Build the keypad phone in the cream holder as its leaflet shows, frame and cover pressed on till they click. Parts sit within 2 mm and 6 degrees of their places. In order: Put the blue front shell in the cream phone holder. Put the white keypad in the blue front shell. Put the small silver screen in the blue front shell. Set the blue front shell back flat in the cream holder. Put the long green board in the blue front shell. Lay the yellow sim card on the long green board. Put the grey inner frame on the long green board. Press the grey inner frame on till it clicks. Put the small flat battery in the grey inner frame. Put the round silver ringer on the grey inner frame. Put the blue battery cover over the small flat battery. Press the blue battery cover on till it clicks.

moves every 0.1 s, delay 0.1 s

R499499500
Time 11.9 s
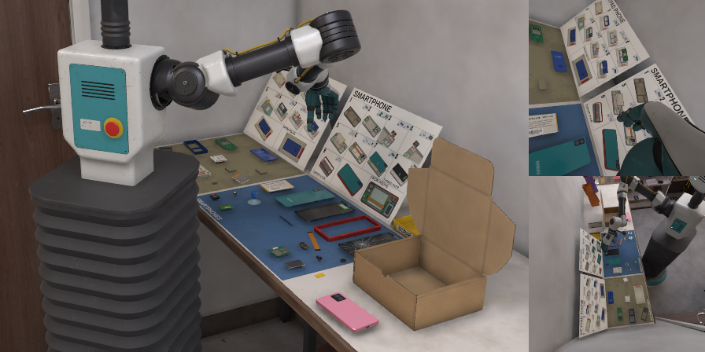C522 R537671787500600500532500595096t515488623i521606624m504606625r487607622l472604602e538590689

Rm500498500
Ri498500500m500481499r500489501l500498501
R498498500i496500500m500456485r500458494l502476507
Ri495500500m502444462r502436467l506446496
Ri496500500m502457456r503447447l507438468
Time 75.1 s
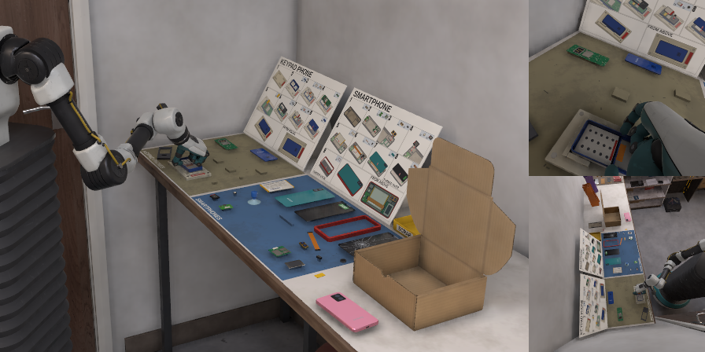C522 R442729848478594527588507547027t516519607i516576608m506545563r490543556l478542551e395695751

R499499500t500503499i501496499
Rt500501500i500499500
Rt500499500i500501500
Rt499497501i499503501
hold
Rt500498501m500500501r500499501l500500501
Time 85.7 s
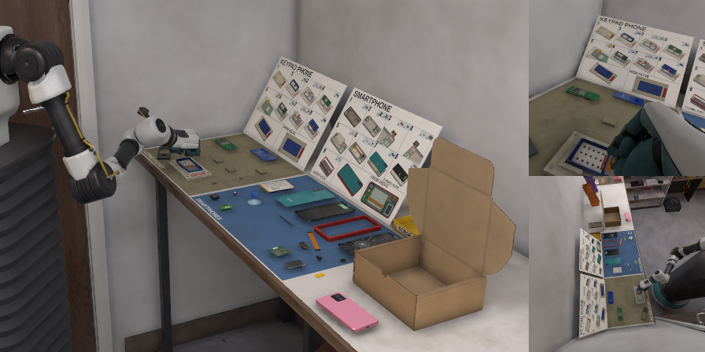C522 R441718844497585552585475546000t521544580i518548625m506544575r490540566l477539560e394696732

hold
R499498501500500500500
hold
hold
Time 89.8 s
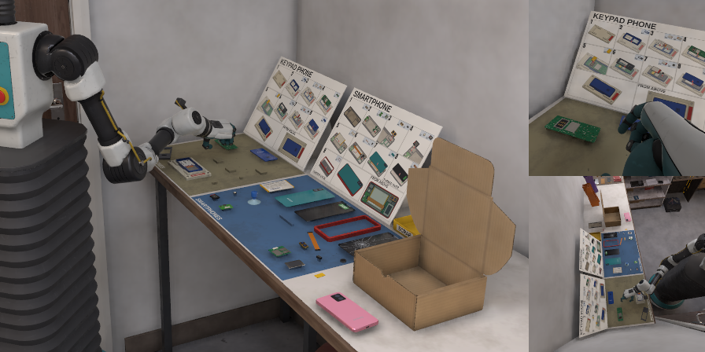C522 R467720879504583556587470539033t516514610i515580612m506544575r490540566l478539560e406697772

R507501535t500501497i501498495m501500500
R504500525502502499500t499505498i500495498m500500499
R502499513501501499500t500513494i501487494m500500497r500500497l500500498
Rt500499497i500501498m500500501r500500501l500500501
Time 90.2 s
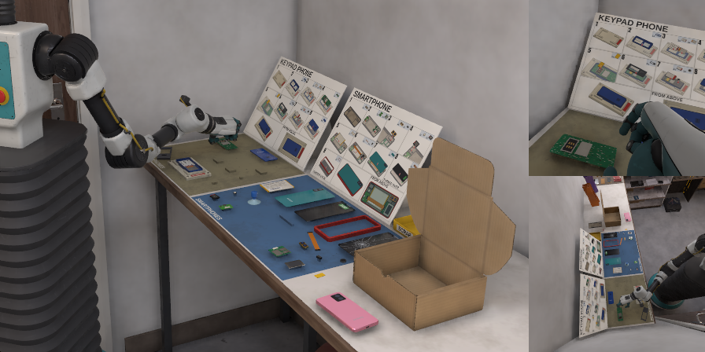C522 R469721890507581558588467536023t516520608i516573609m506544573r490540565l479539559e405693784

Rm500500501r500500501l500500501
Rt500492500
hold
hold
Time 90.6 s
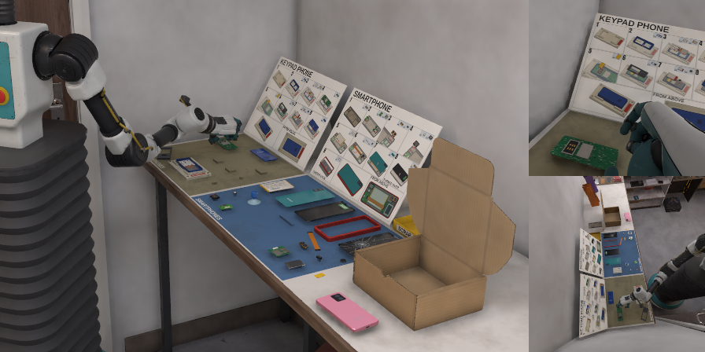C522 R469721891507581558587467536029t516516607i516577607m506544574r490540566l479539560e405693784

hold
R500498499
hold
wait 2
R500502508496499505500
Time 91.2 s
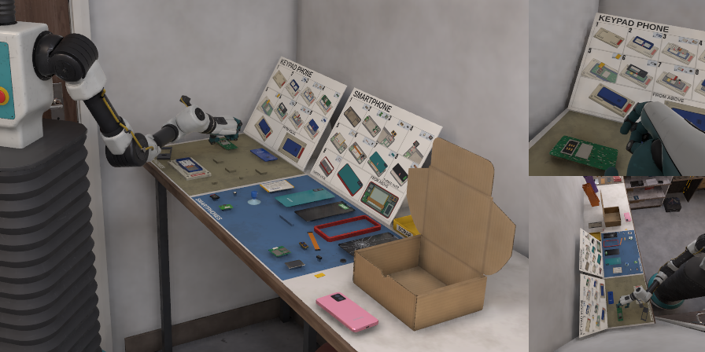C522 R470721890507581558587467536029t516516607i516577607m506544574r490540566l479539560e405693784

R500507518492498510500
R500510527488496514500
R499512527487495515500
R499511525488496514500
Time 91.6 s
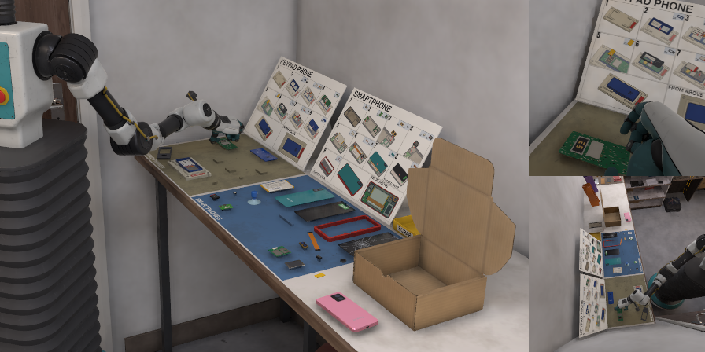C522 R469726899491588546589487543029t516516607i516577607m506544574r490540566l479539560e408684798

R499510518491497511500
R498505510495498506500
hold
hold
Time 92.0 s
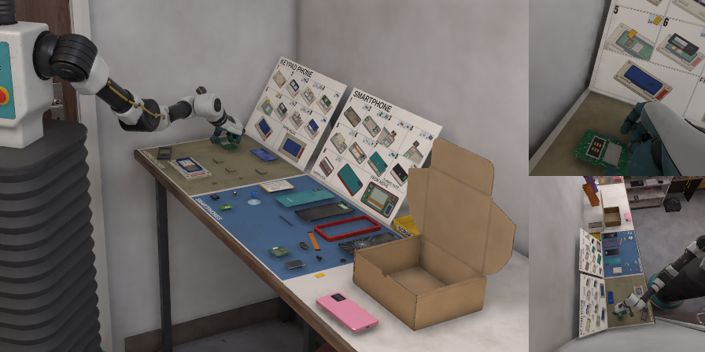C522 R469729904480590538589500546029t516516607i516577607m506544574r490540566l479539560e411674808

hold
hold
R499499499
R499501499
R499504499
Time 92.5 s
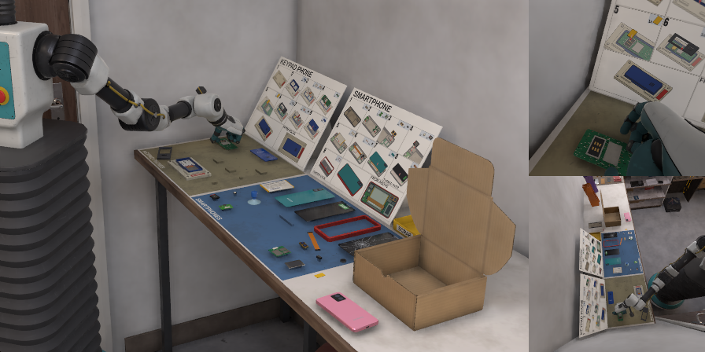C522 R469729904481590538589500546029t516516607i516577607m506544574r490540566l479539560e411674808

R499505499
R499504499
R499503499
hold
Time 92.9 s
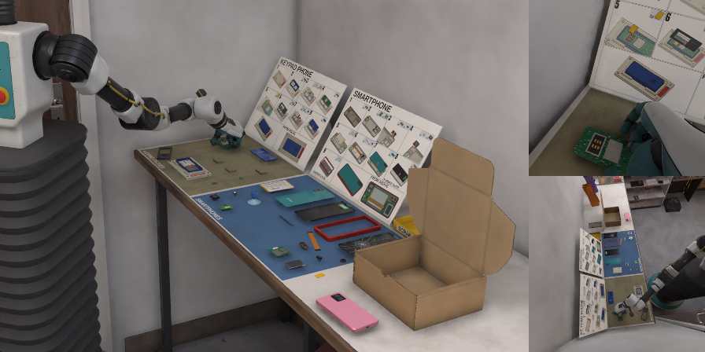C522 R469732904481590538589500546029t516516607i516577607m506544574r490540566l479539560e411674808

hold
hold
hold
R498498499
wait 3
Rt500504499i500495500
hold
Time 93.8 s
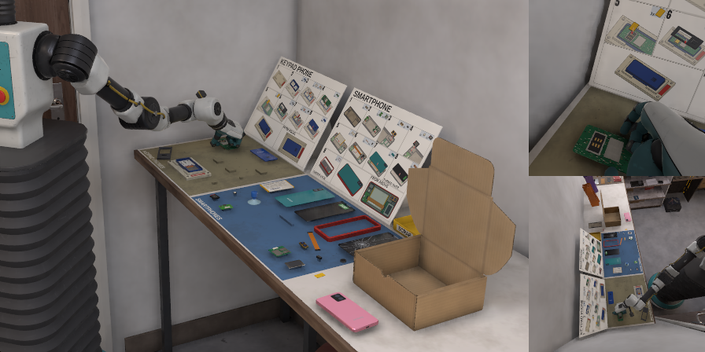C522 R469732904481590538589500546028t516517607i516577607m506544574r490540566l479539560e411674808

Rt501506499
Rt501504500i501496500
Rt500499500i500499500
Rt500501500i501496499m500500499r500500499l500500499
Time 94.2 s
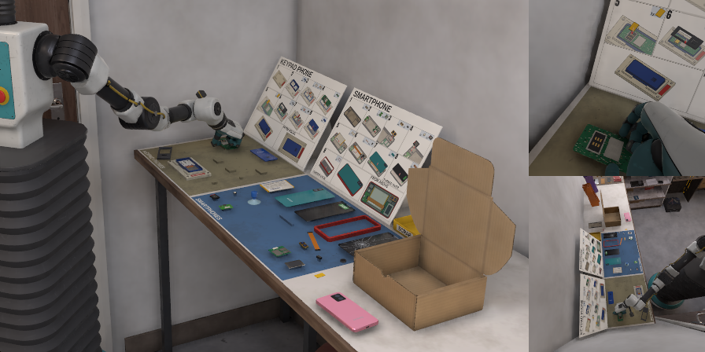C522 R469732904481590538589500546024t517520607i517573608m506544574r490540566l479539560e411674808

Rt500503499i501495498m500500497r500500497l501500497
Rt500504499
Rt500505498i501495498m500500497r500500497
Rm500500497r500500497l501500497
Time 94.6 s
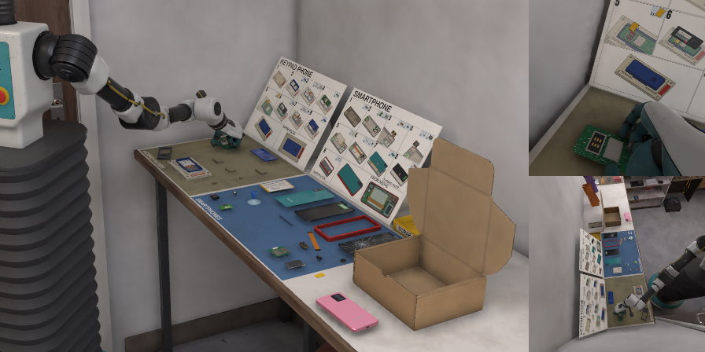C522 R469732904481590538589500546024t517520607i517573608m506544570r490540562l479539557e411674808

Rm500500497
Ri500494498m500500497r500500497
Rm500500497r500500497l500500498
R498497499
R498490498m500500497r500501497l500501498
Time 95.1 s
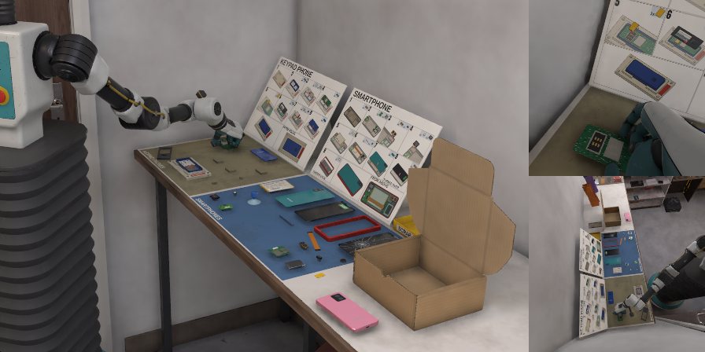C522 R469732904481590538589500546024t517520607i516573608m506544567r490540559l479539554e411674808

R497480496
R494472489t499504499m500500497l500501499
R490469480
R484476468499500500500m500501498r499501499l500501499
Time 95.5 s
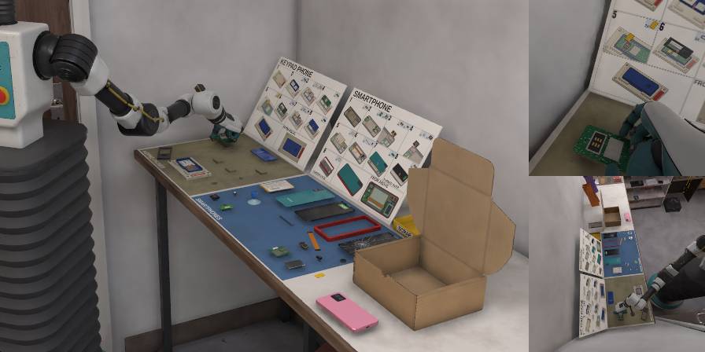C522 R467724900481590538589499546024t516520607i516573608m506544563r490541557l479540552e410680802

R478485457498500500500
R474495449
R473498446498500499500r500502499l500501499
R473499447
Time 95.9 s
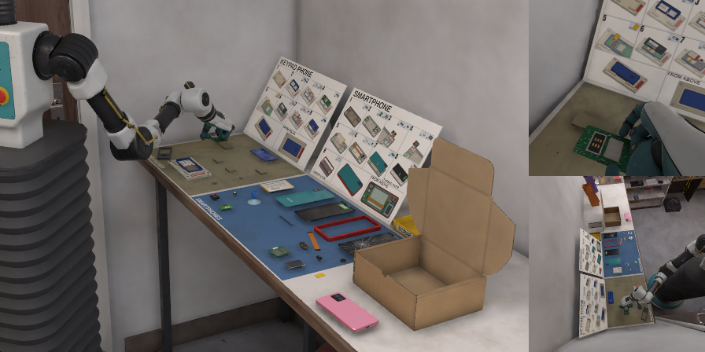C522 R459720882482591537589499545024t516520607i516573608m506545562r490542556l478541551e407693783

R473499448498499500500
R473499448498499500500
R473499447
R475502450
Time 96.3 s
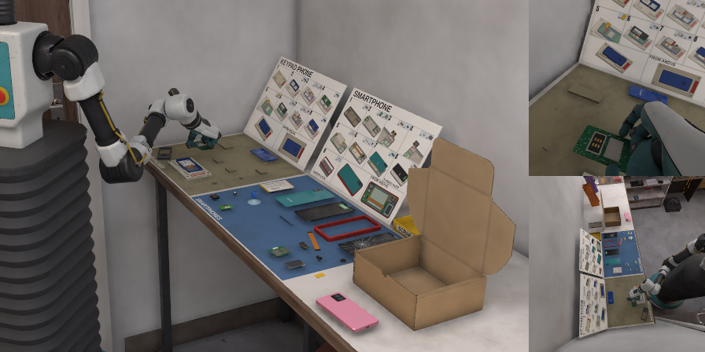C522 R449720861483592535589499546024t516520607i516573608m506545562r490543556l478542551e403699762

R477505454498500500500
R483510466
R490515482
R496514494500499500500
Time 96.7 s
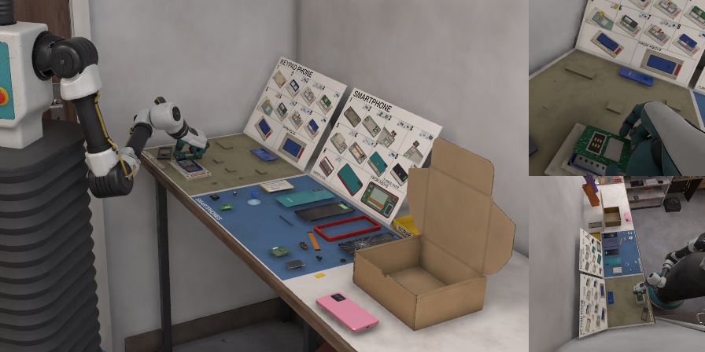C522 R443724847483593534589500546024t516520607i516573608m506545562r490543556l478542551e399701748

hold
hold
R499499501
hold
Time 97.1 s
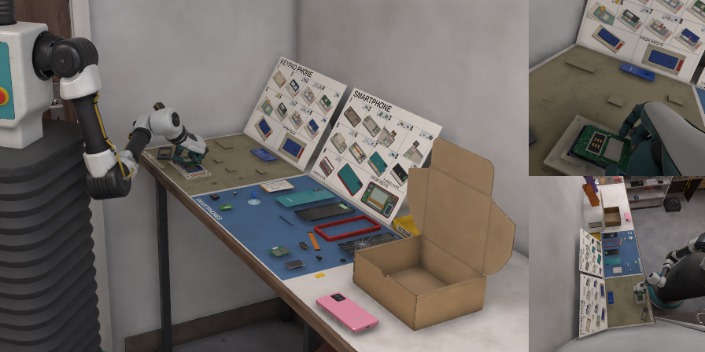C522 R443726847483593534589500546024t516520607i516573608m506545562r490543556l478542551e399701747

hold
R499500501499500499500
R499502502
R499503501500499499500
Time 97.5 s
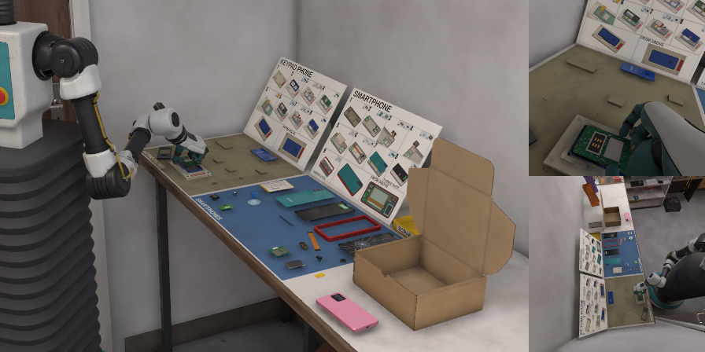C522 R442727847484593533589499546024t516520607i516573608m506545562r490543556l478542551e398701747

R499502501
R499502500500500499500
R499502501
R498502502
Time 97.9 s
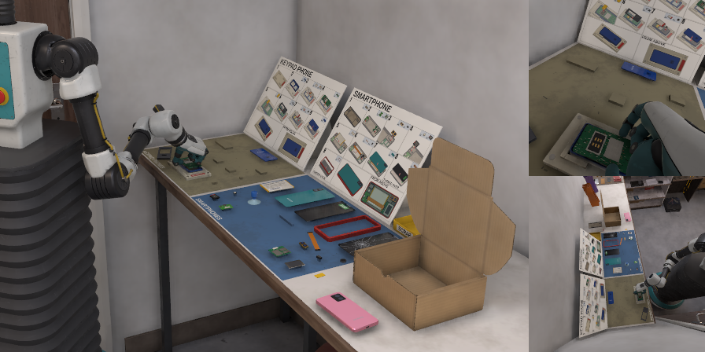C522 R442728847484593533588498547024t516520607i516573608m506545562r490543556l478542551e397701747

R498500502499500500500
R498499502498500499500
R499499501497500498500
hold
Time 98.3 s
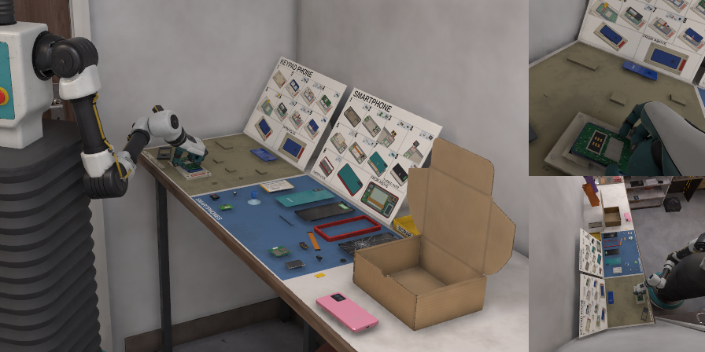C522 R442729848485594531588499547024t516520607i516573608m506545562r490543556l478542551e396702749

hold
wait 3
R499499501
hold
hold
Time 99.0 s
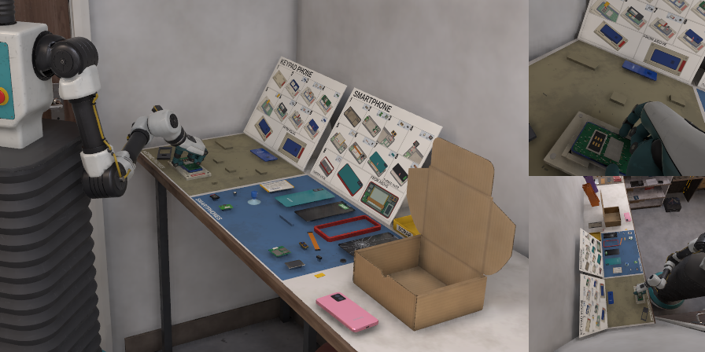C522 R442729848486594530588498547024t516520607i516573608m506545562r490543556l478542551e395702750

hold
R499497501
R499495500
R499495499498500500500
R500496498497500500500
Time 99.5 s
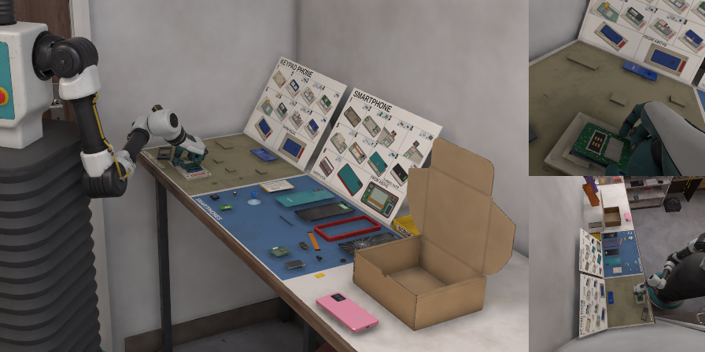C522 R442728848486594530588498547024t516520607i516573608m506545562r490543556l478542551e396702750

hold
R500497500
hold
hold
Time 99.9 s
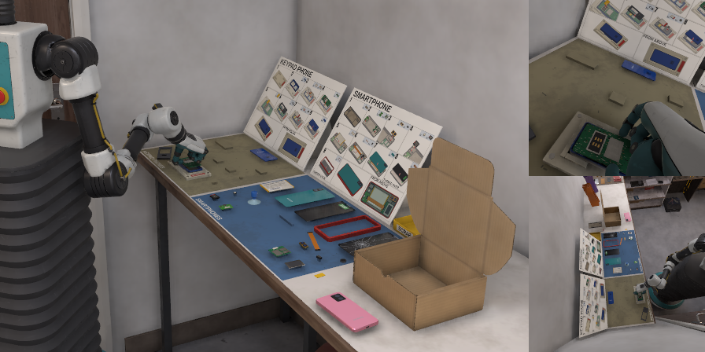C522 R442727847486595528588500547024t516520607i516573608m506545562r490543556l478542551e396702751

hold
R499500500502500501500
R499501500503500502500
R500502500503500501500
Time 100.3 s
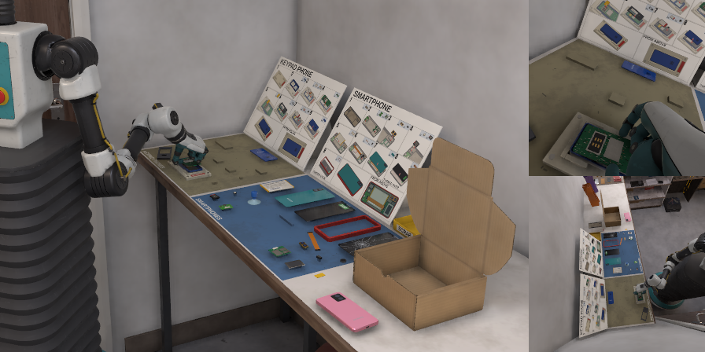C522 R442728848484594529588500547024t516520607i516573608m506545562r490543556l478542551e397701750

R500502500
R498502501
R497500502499500500500
R498499503498500499500
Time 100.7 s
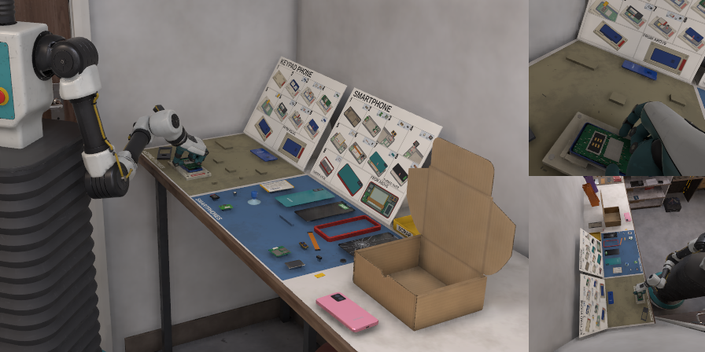C522 R442729848484594531588500547024t516520607i516573608m506545562r490543556l478542551e396701749

R499499502497500498500
hold
hold
hold
